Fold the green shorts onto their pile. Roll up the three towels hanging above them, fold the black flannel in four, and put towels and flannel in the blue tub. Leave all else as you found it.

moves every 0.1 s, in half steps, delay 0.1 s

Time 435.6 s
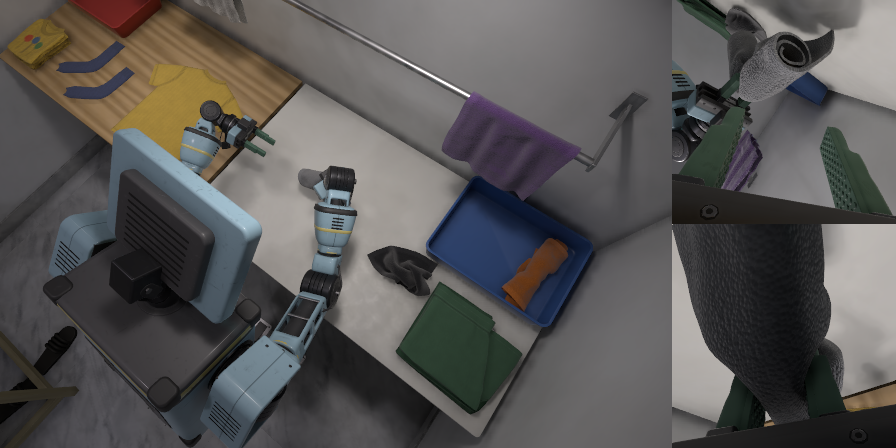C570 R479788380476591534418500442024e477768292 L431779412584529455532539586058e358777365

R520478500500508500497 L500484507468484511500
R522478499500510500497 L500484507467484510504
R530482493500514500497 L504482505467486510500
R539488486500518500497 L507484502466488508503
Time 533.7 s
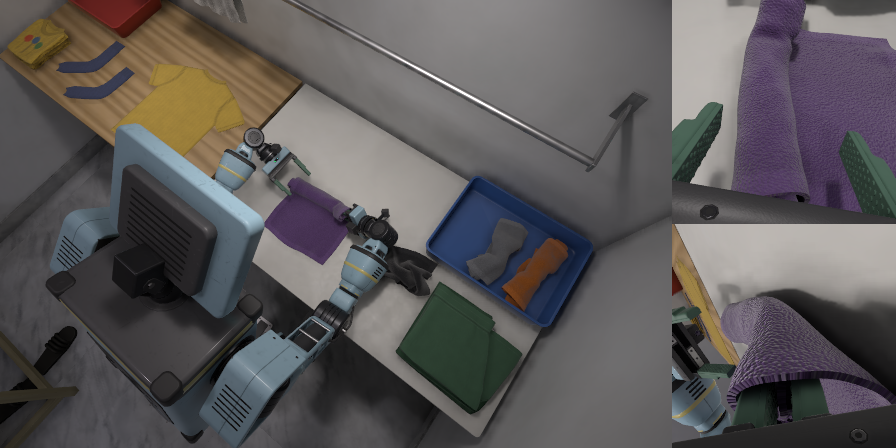C570 R489811368436552557534585461010e482786271 L454804389569546444435507424088e377784353

L500528500488494501500
L500526500493498500500
L500522500
L500520500500500500500
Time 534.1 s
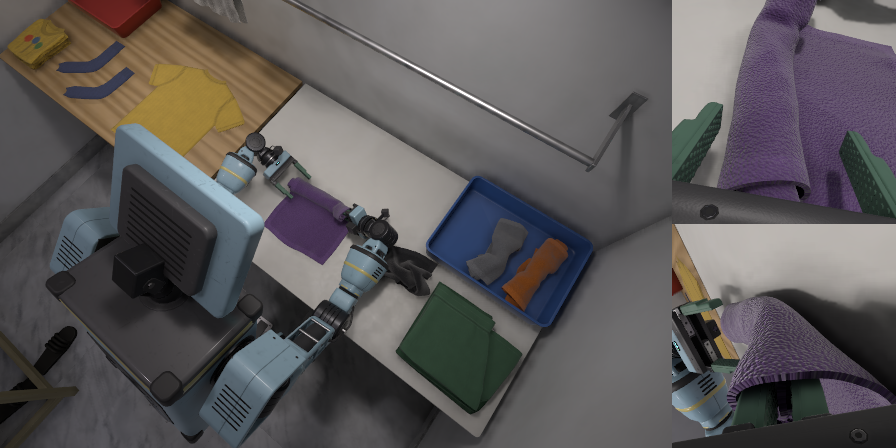C570 R489811368436552557534585461010e482786271 L454810389571542443437500422088e378784353

L499522498
L498520501
L498518501
L500512500
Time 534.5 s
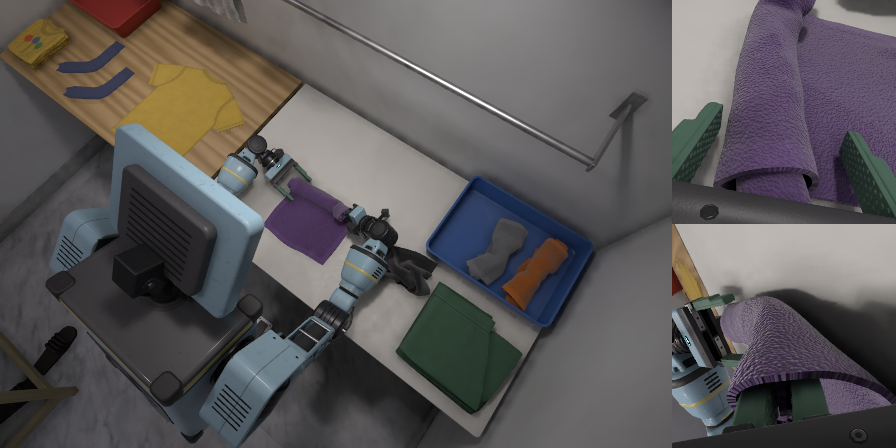C570 R489811368436552557534585461010e482786271 L454814389571542443437500422088e377784354

hold
hold
hold
L500500500500500500495
hold
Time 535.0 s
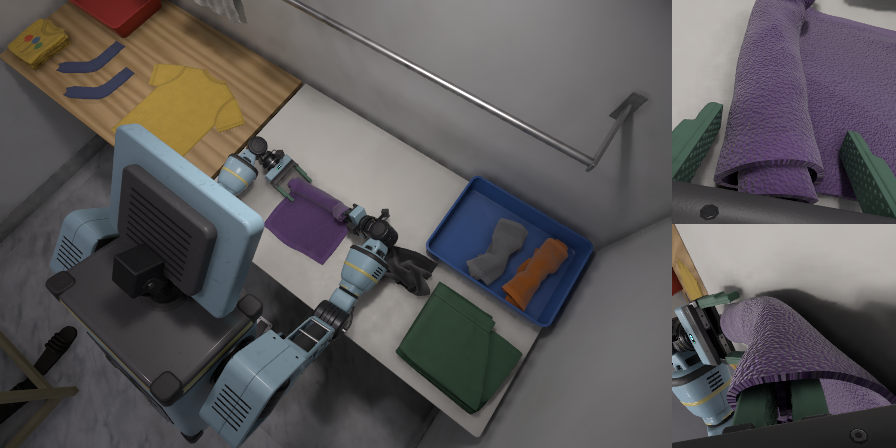C570 R489811368436552557534585461010e482786271 L454816389571542443437500422087e377784354

L501500502500500500495
hold
L500500500500500500497
hold
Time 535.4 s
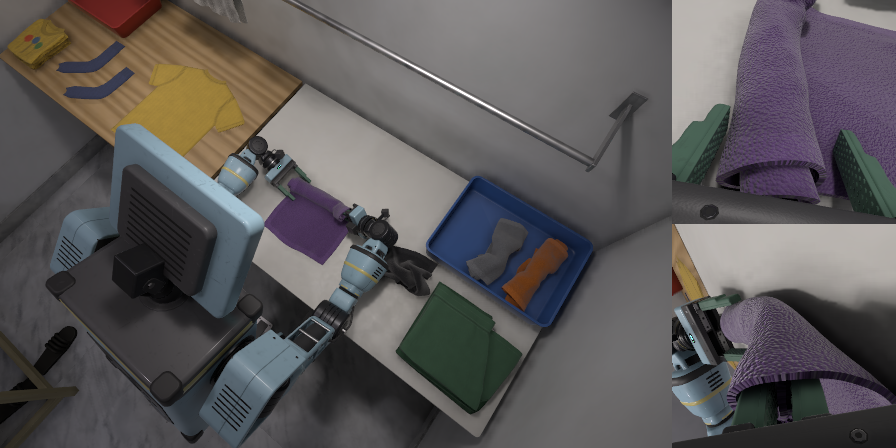C570 R489811368436552557534585461010e482786271 L455816390571542443437500422078e378784354

hold
hold
L500500500500500500495
L501500502
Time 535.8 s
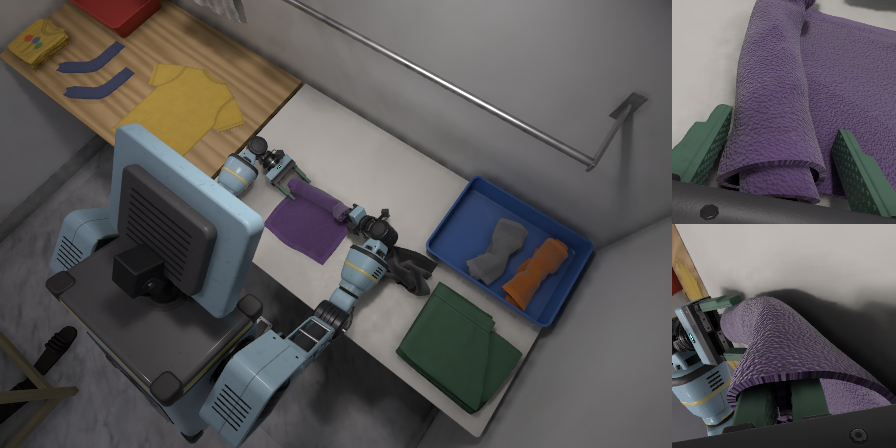C570 R489811368436552557534585461010e482786271 L454816390571542443437500422070e378784354

L501500502500500500495
hold
L500500500500500500497
hold
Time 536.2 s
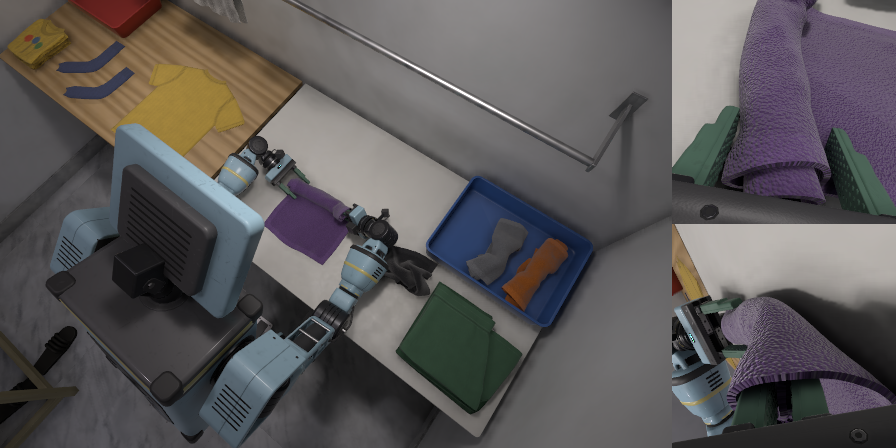C570 R489811368436552557534585461010e482786271 L455816390571542443437500422062e378783354

hold
hold
L500500500500500500495
hold
L500500500500500500495
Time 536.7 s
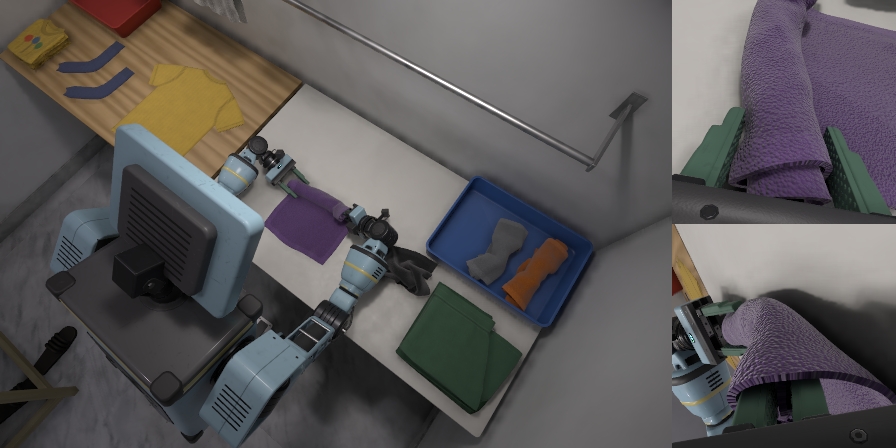C570 R489811368436552557534585461010e482786271 L455816390571542443437500422057e378783354

hold
L500500500500500500497
hold
hold
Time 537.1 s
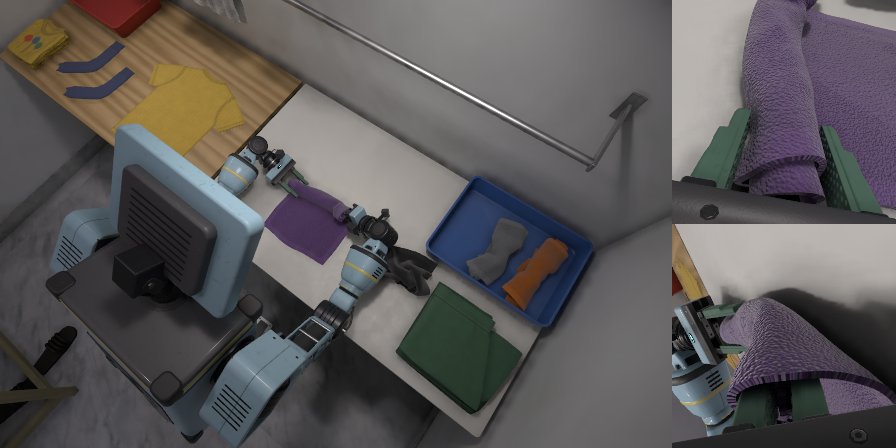C570 R489811368436552557534585461010e482786271 L455816390571542443437500422049e378783354

hold
L500500500500500500495
hold
L501500502500500500495
hold
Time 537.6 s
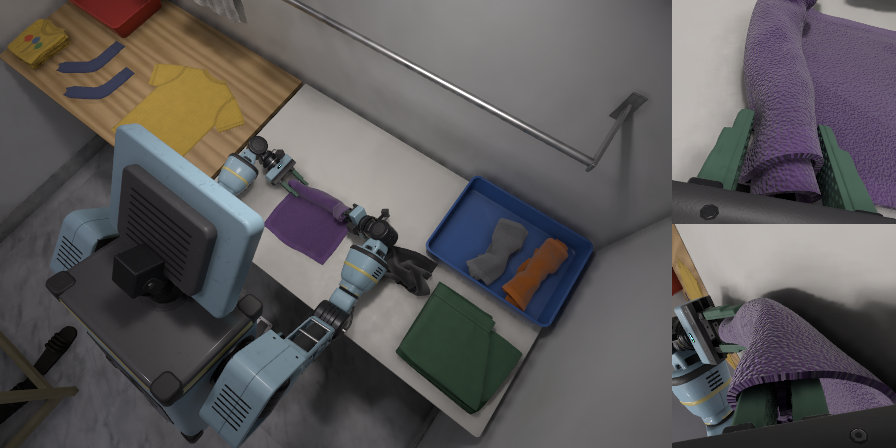C570 R489811368436552557534585461010e482786271 L455816390571542443437500422039e378783354

L500500500500500500497
hold
hold
hold
L500502500500500500495
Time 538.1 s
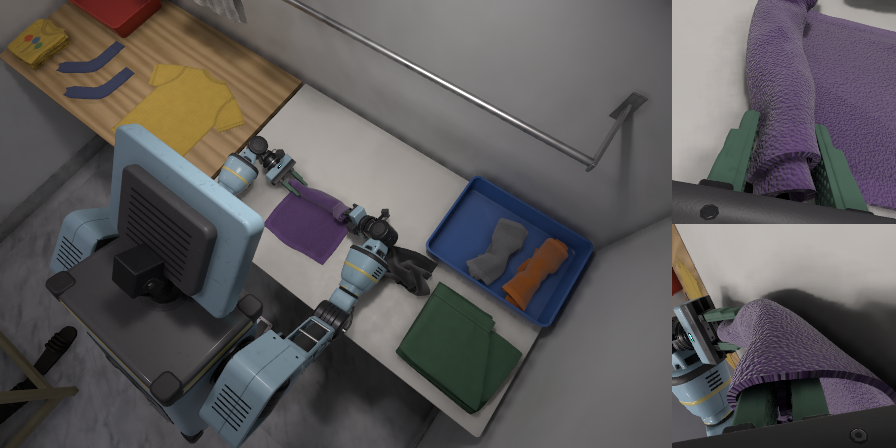C570 R489811368436552557534585461010e482786271 L455815390571542443437500422037e378783354

hold
L501500502500500500495
hold
L500502500501500502497
